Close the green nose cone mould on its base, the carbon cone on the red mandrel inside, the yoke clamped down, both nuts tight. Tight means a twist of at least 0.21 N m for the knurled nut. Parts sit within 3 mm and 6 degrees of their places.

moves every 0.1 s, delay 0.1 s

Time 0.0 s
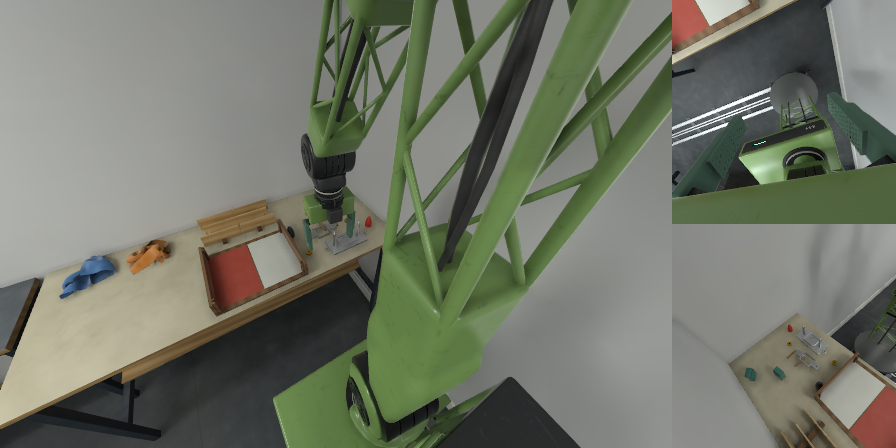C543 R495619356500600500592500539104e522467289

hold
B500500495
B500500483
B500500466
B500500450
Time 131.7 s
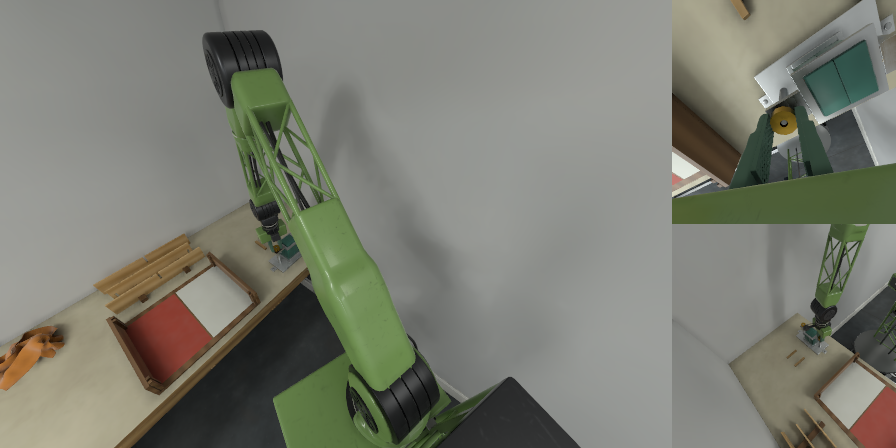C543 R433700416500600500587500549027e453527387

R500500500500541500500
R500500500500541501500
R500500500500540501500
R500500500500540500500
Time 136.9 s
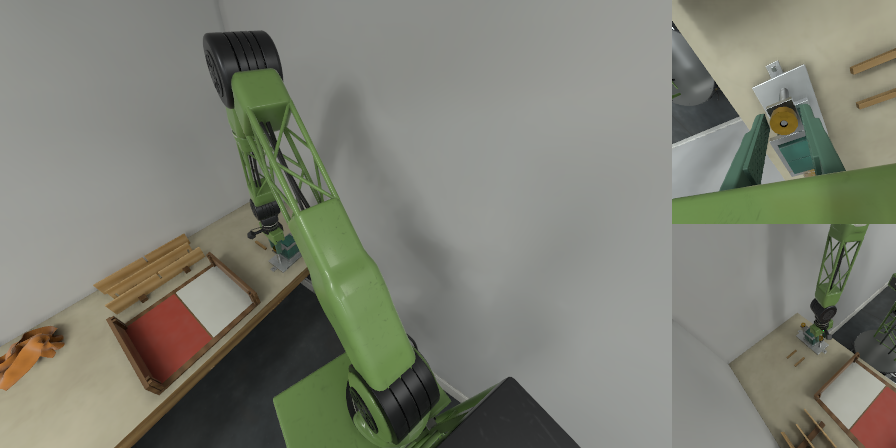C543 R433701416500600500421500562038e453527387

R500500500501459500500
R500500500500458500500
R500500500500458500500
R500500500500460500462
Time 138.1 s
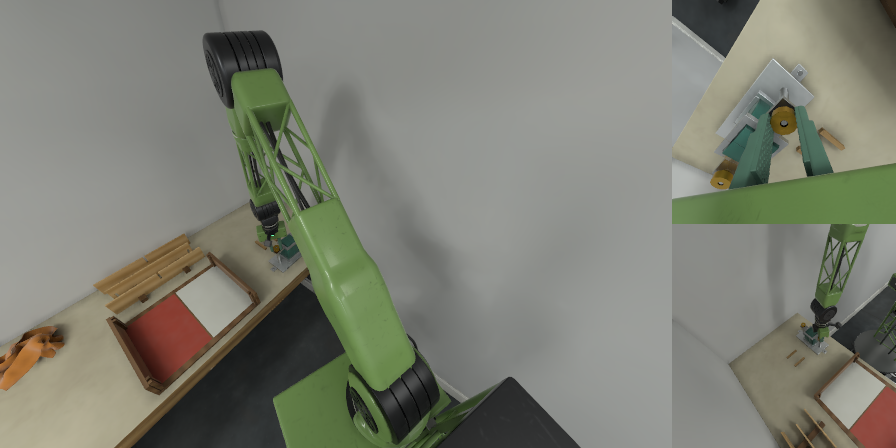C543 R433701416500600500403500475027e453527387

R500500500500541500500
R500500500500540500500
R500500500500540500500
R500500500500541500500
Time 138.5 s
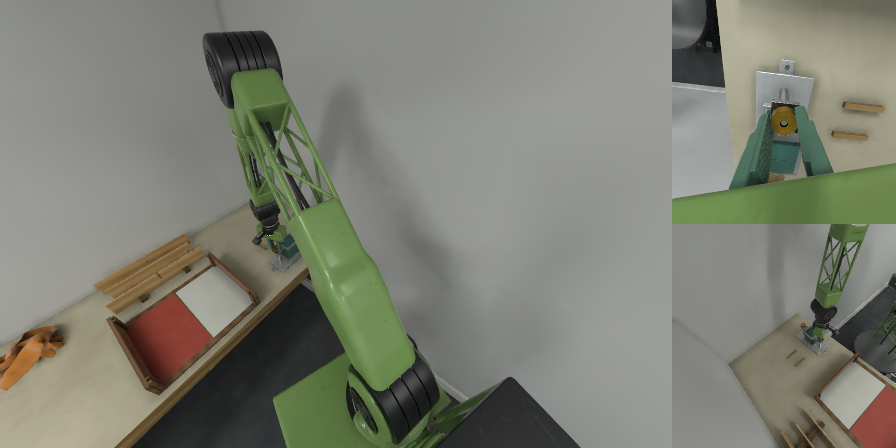C543 R433701416500600500409500542027e453527387

R500500500500541500500
R500500500500540500500
R500500500500540500500
R500500500500541500500
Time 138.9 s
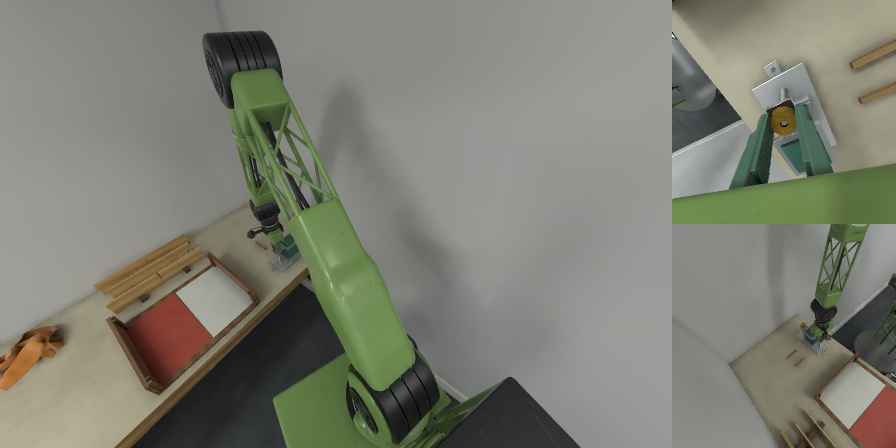C543 R433701416500600500449500586027e453527387

R500500500500541500500
R500500500500541500500
R500500500500541500500
R500500500500540500500
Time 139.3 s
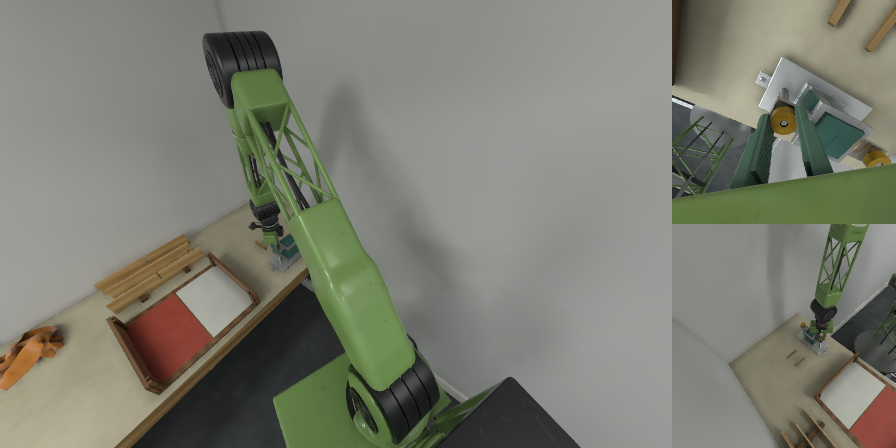C543 R433701416500600500508500600027e452527387

R500500500500538500500
R500500500500533500500
R500500500500528500500
R500500500500526500500
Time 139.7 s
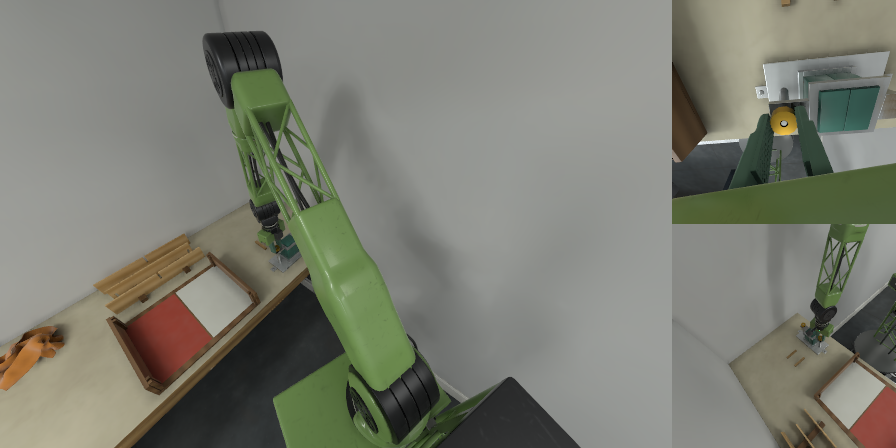C543 R433701416500600500553500585027e452527387

R500500500500526500500
R500500500500526500500
R500500500500526500500
R500500500500527500500
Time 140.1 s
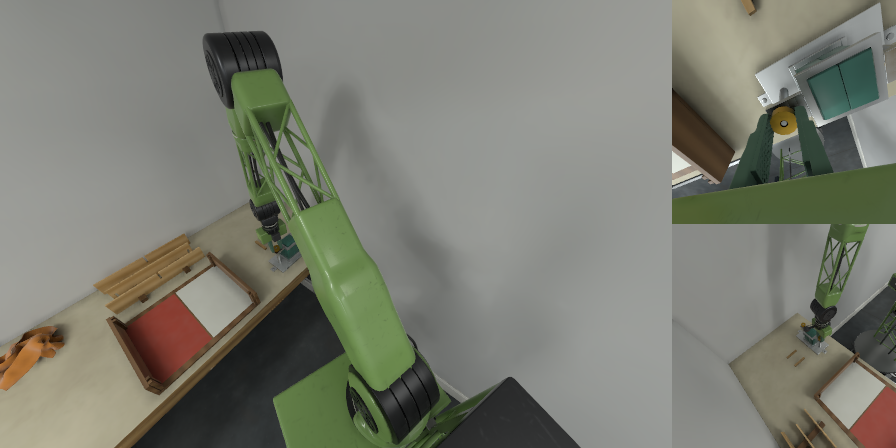C543 R433701416500600500583500555027e453527387

R500500500500527500500
R500500500500527500500
R500500500500523500500
R500500500500516500500
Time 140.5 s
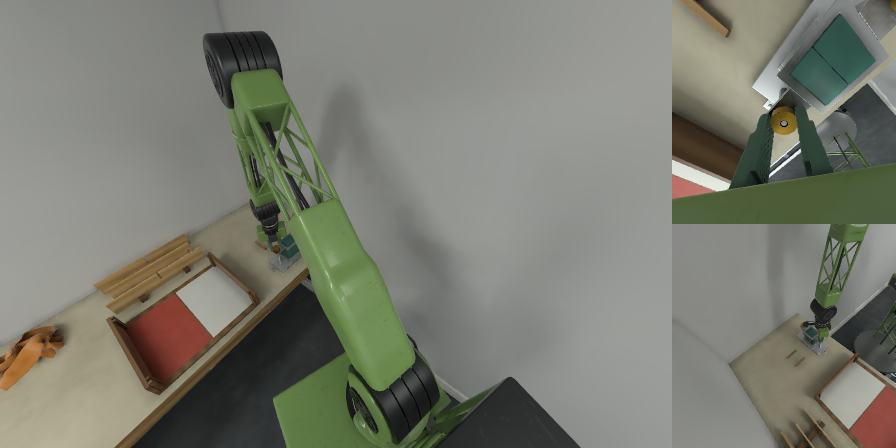C543 R433701416500600500598500519027e453527387

R500500500500511500500
R500500500500510500500
R500500500500510500500
R500500500500497500500
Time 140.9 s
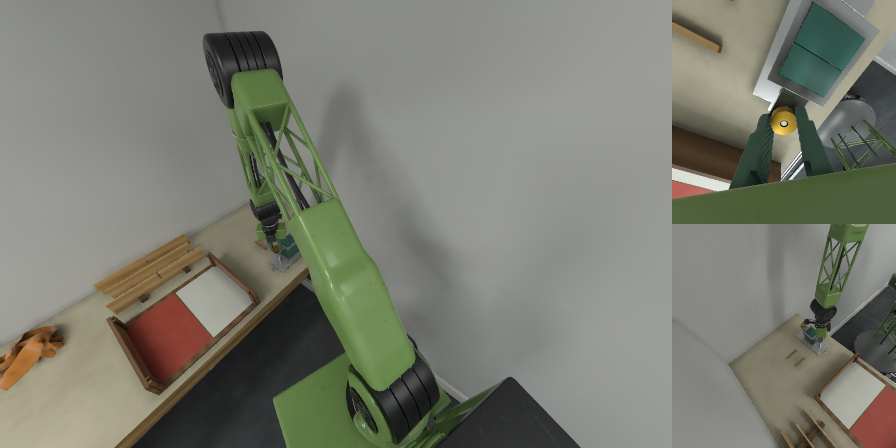C543 R433701416500600500600500503027e453527388

hold
hold
hold
hold
R500500500500507500500
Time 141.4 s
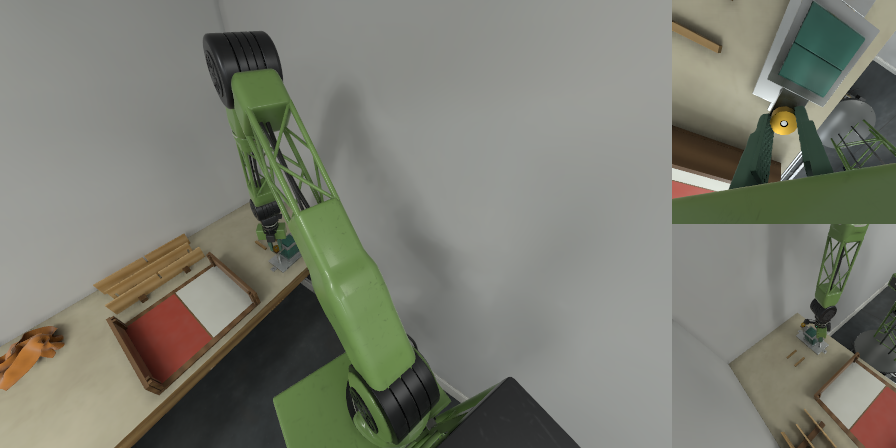C543 R433701416500600500600500507027e453527388

R500500500500515500500
R500500499500519500500
R500500499500519500500
R500500500500516500500
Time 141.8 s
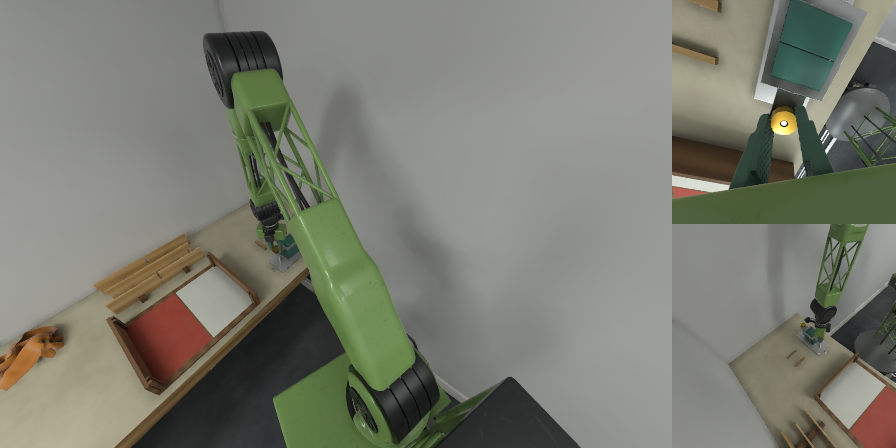C543 R433701416500600500599500484027e453527387

R500500500500512500500
R500500500500508500500
R500500500500506500500
hold
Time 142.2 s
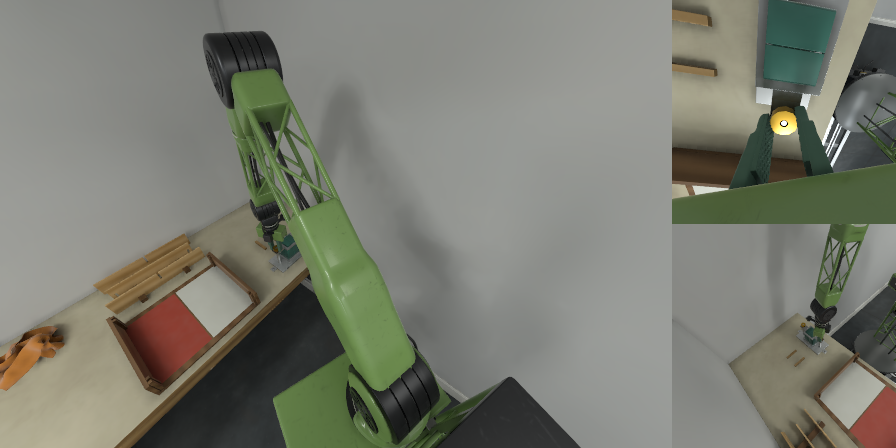C543 R433701416500600500596500473027e453527388

hold
R500500500500502500514
R500500500500502500512
hold
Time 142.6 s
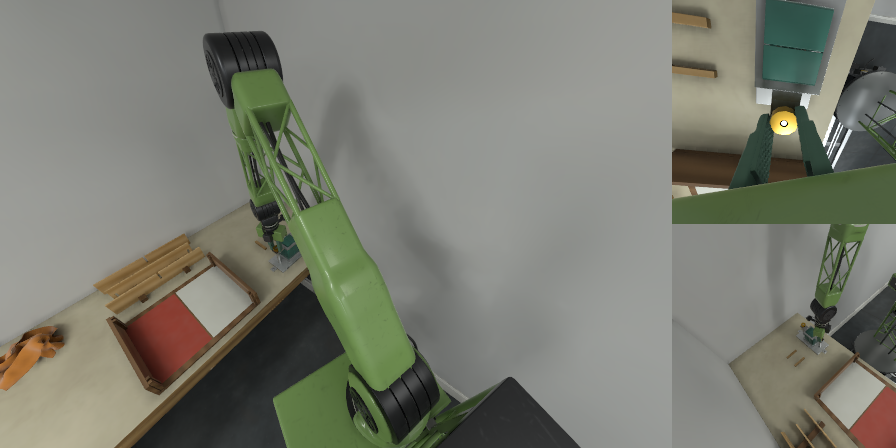C543 R433701416500600500596500472036e453527388

hold
R500497500
R500484500
R501469499
